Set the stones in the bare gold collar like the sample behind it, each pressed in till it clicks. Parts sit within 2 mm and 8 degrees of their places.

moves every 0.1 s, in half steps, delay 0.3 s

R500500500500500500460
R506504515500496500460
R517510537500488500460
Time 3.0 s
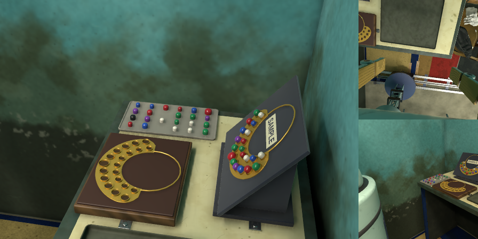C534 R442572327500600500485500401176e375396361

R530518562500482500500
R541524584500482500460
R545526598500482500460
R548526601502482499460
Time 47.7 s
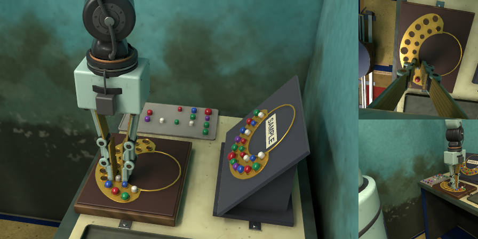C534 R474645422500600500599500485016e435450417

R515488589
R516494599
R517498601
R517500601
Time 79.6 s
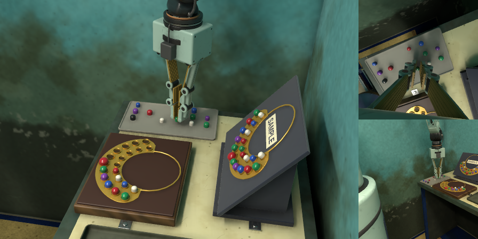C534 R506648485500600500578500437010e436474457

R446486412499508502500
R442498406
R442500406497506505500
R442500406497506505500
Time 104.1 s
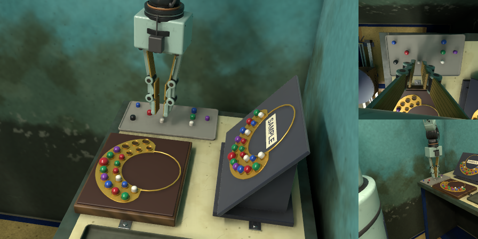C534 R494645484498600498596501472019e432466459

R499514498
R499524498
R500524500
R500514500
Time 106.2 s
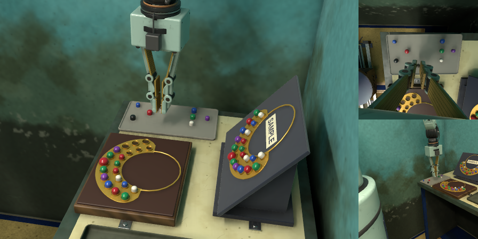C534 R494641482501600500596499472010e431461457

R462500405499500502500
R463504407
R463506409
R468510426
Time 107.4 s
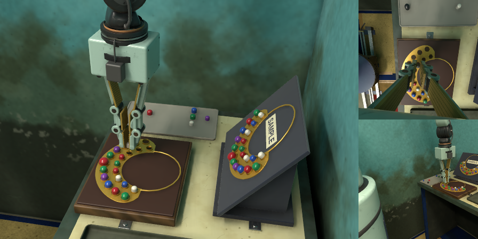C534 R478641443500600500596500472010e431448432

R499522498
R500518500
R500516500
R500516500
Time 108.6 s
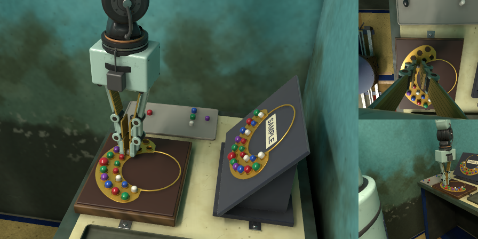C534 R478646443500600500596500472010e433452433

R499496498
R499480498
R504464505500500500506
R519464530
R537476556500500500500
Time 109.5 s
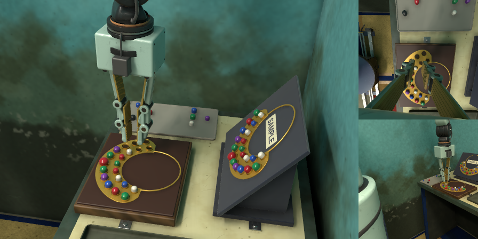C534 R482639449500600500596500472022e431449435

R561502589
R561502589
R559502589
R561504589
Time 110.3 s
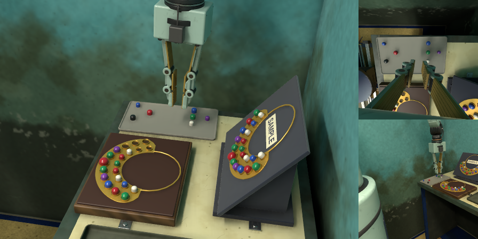C534 R506638483498600499596501472022e434467456

R511526516
hold
hold
hold
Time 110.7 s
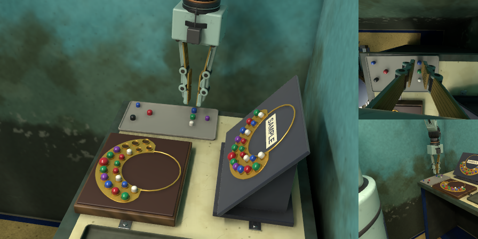C534 R516646498498600498596501472022e437483464

R502514499
R502524499
R502524499
R502514499
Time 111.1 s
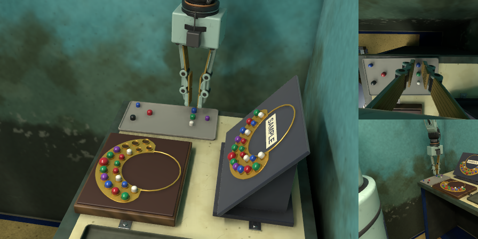C534 R516647499500600500596500472022e437483464

R500506500
hold
hold
R500500500500500500478
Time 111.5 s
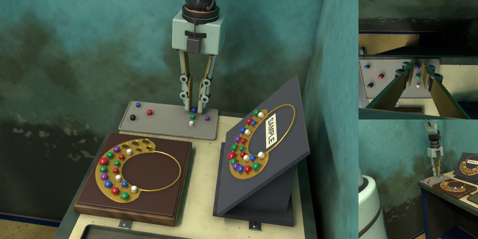C534 R517651499500600500596500472022e438486464

hold
R500500500
hold
R500494500
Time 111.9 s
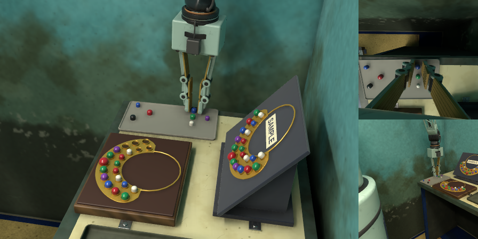C534 R517652499500600500596500472022e438486464

R500470500
R497446497
R482440480
R466452460
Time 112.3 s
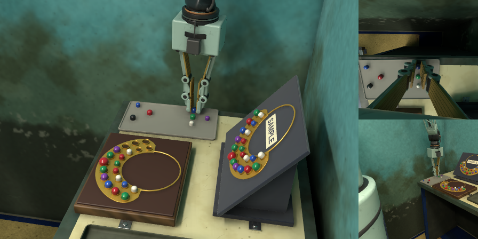C534 R517651499500600500596500472013e438486464

R452470441
R440484430
R437496424
R437498424
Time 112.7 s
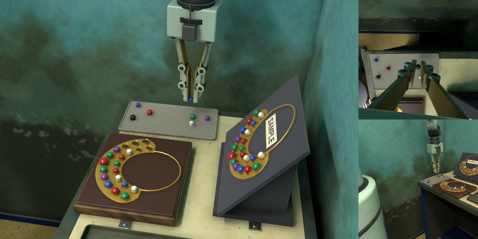C534 R513641495501600500596499472013e435473461

R437500424
R437502424
R437500424
R437500426
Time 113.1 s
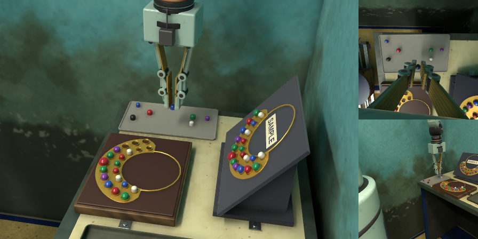C534 R502638481502600501596498472013e432460453

R437504426
R439508426
R452510441
R465514458
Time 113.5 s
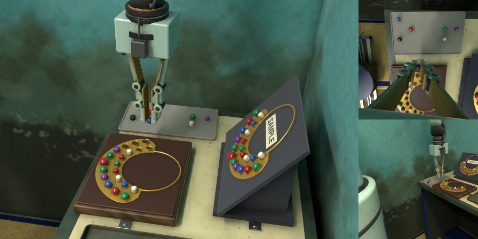C534 R488638465502600501596499472013e430451444

R482512480
hold
hold
hold
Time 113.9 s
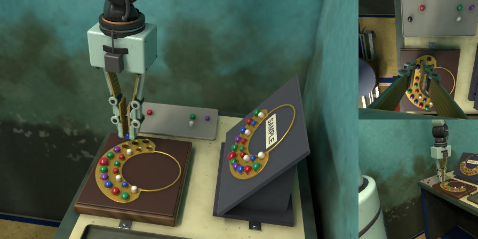C534 R476640451501600501596499472013e429448437

R502510499
R502520499
R500524500
R500518500
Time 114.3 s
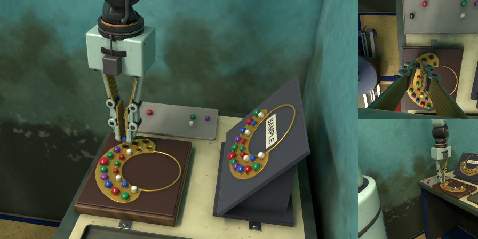C534 R475641450500600500596500472013e430448438

R500514500
R500516500
R500516500
hold
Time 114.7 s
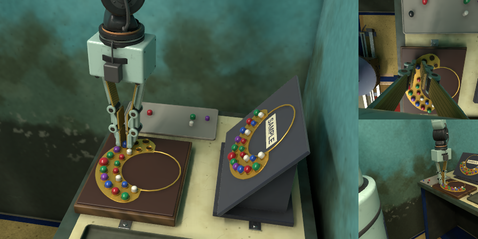C534 R475645450500600500596500472013e432452438

hold
R500508500502500499510
R500502500500500500506
R500500500
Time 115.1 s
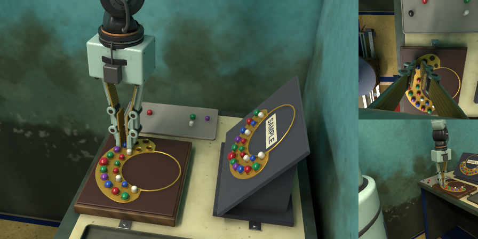C534 R475646450500600500596500472013e432452438

R500496500
R499480498
R501464504
R501462533
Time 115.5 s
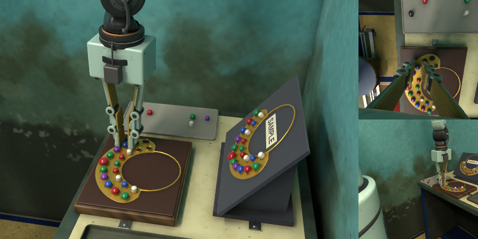C534 R475646450500600500596500472019e432452438

R502474566500500500500
R506488592
R506494600
R507500604
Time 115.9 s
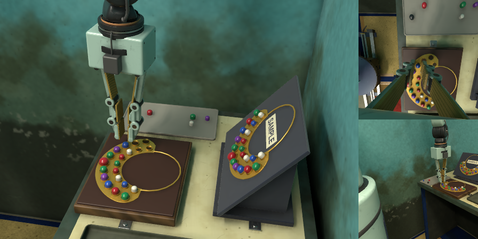C534 R475641451500600500596500472019e429447439

R504502603
R504502603
R505504605
R504518601
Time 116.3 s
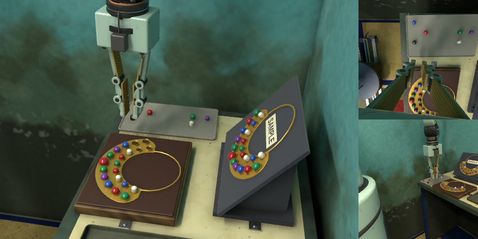C534 R476638470500600499596500472019e425449453

R503534591
R502544566
R501540539
R502526516
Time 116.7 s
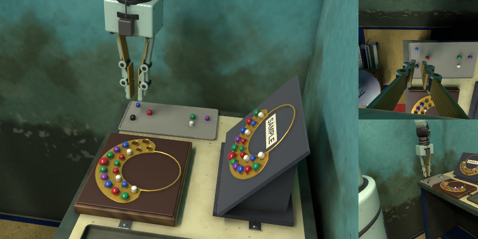C534 R478639495499600499596500472019e422455467

R501510504
hold
hold
R499512498
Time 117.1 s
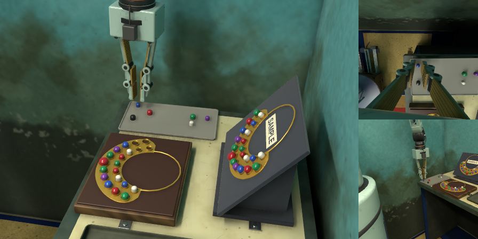C534 R478647505499600499596500472019e423463474

R499524498
R500524500
R500514500
hold
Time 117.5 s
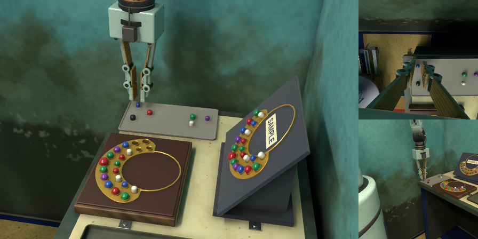C534 R478647505500600500596500472019e424464474

hold
hold
R500500500500500500481
hold
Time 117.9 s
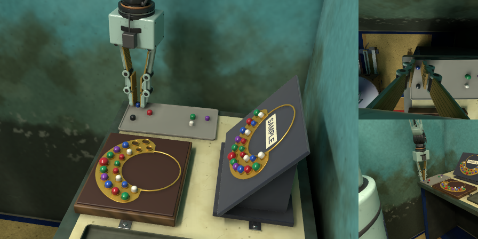C534 R478651505500600500596500472019e425466474

hold
hold
R500496500
R500472500
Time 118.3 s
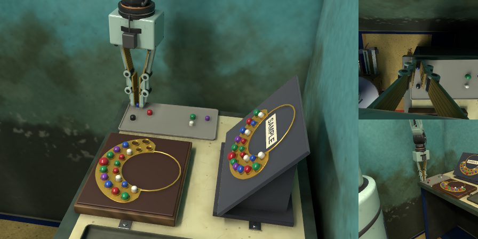C534 R478651505500600500596500472011e425466474

R501446496
R502438472
R507452444
R509472416
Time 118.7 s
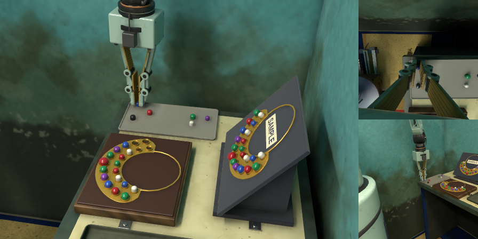C534 R478650505500600500596500472010e424465474

R509486402
R510496397
R510500395
R510500397
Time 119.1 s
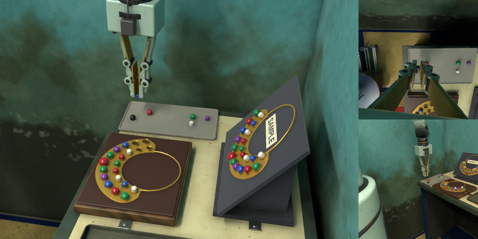C534 R479640497501600500596499472010e423455465

R510500397
R510502397
R509506400
R508510419
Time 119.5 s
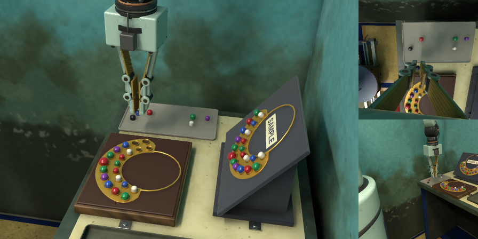C534 R481639475500600501596500472010e427451450

R505514445
R502510472
R500504492
hold
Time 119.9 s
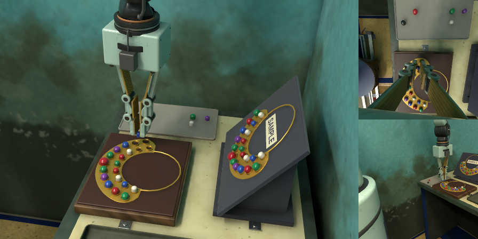C534 R483640451500600502596501472010e431450436

hold
R501510502
R500520500
R500524500
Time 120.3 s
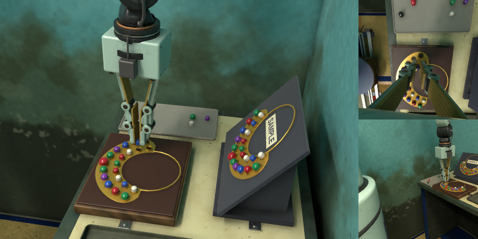C534 R483641448500600500596500472010e432451435

R500518500
R500516500
R500518500
hold
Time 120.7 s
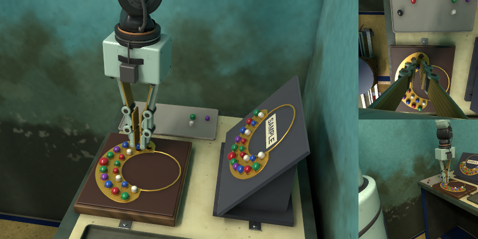C534 R483644448499600500596500472010e434453435

hold
R500508500502500499510
R500502500502500499506
hold
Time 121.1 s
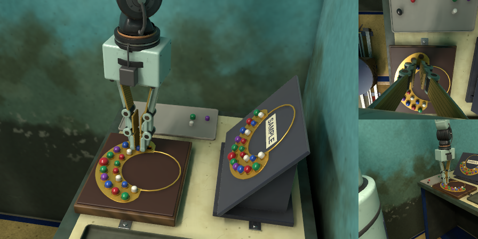C534 R483646448500600499596500472010e434455436

hold
R500500500
R500496500
R500480500
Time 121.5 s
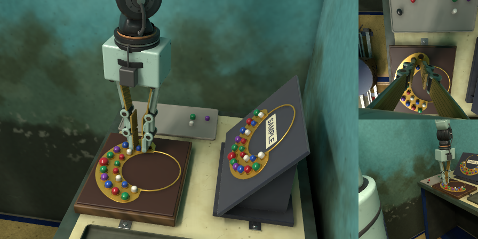C534 R483646448500600500596500472017e434454435

R502464506500500500506
R502462537
R506476571
R507488598
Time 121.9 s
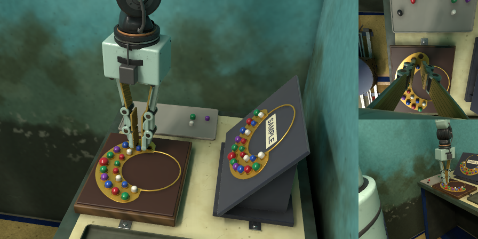C534 R483643448500600500596500472016e433453435

R507494606
R507498612
R507504612
R508518608
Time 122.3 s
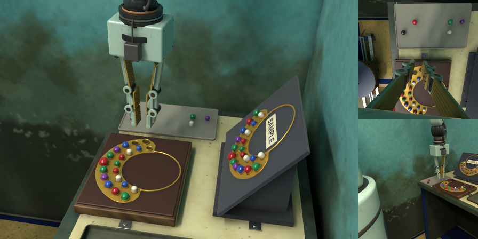C534 R484638464500600500596500472022e430451443

R507532598
R504542574
R502544545
R501528518
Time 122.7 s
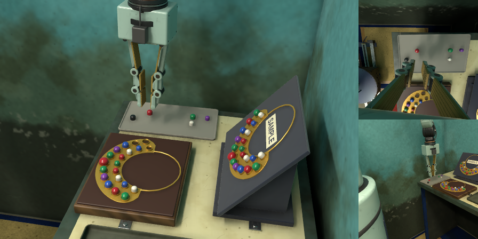C534 R486640487499600499596500472022e427456459

R501510504
hold
hold
R500514500
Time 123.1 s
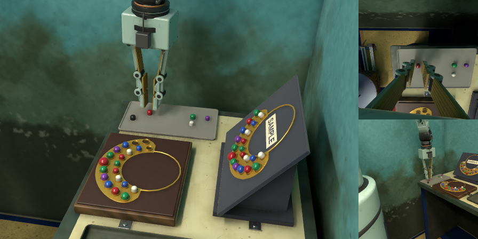C534 R487647496499600499596500472022e428465467

R500524500
R500524500
R500514500
hold
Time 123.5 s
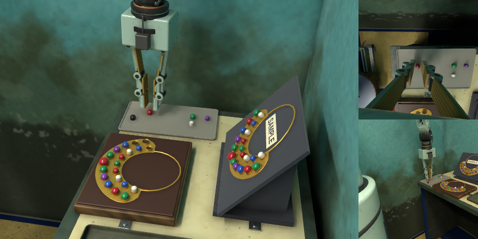C534 R487649496500600500596500472022e428465466

R500504500
hold
R500500500500500500478
hold
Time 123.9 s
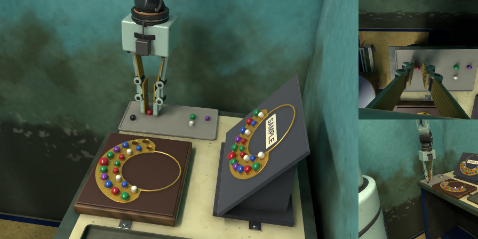C534 R487652496500600500596500472022e429468467

hold
hold
hold
hold
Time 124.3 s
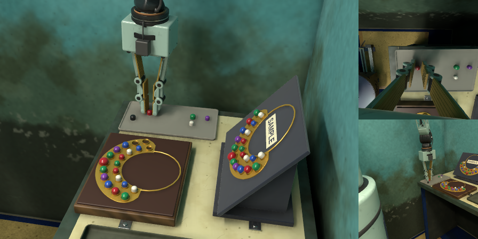C534 R487652496500600500596500472014e429468467

R500484500
R500456500
R496440487
R493446462
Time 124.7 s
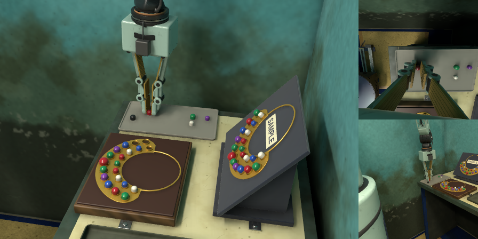C534 R487651496500600500596500472013e429468467

R492464436
R490478415
R488490408
R488496406
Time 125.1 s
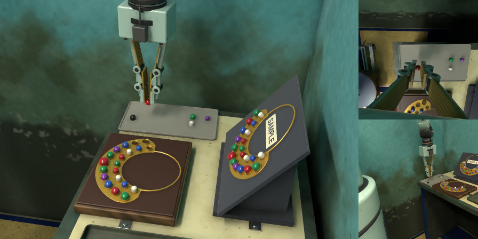C534 R486640490501600500596499472013e426459463

R486502406
R488506406
R488508416
R492512436
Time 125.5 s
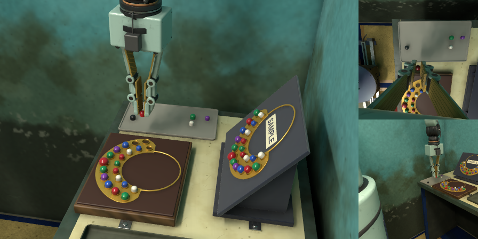C534 R483638471501600501596500472013e428452451

R493512462
R498508484
R499500498
hold
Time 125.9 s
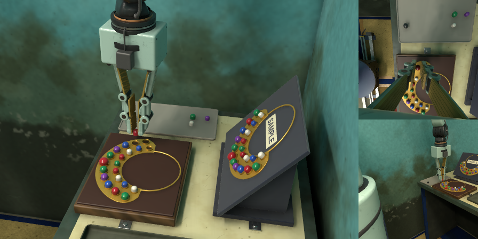C534 R481640456500600502596500472013e430450440

hold
R501510502
R501522502
R500524500
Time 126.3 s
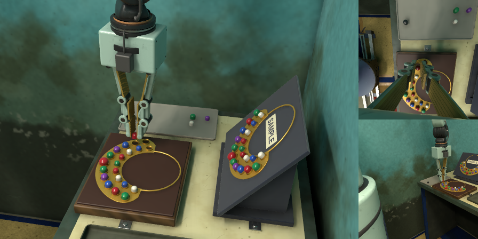C534 R481641454500600500596500472013e431450439

R500516500
R500516500
R500518500
R500514500
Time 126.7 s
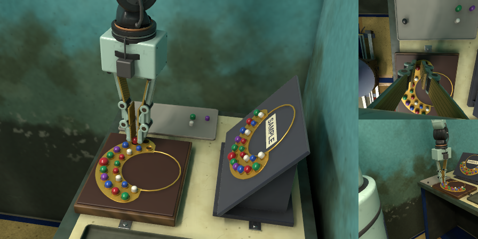C534 R481645454500600500596500472013e432453440

hold
hold
R500506500502500499510
R500502500500500500506
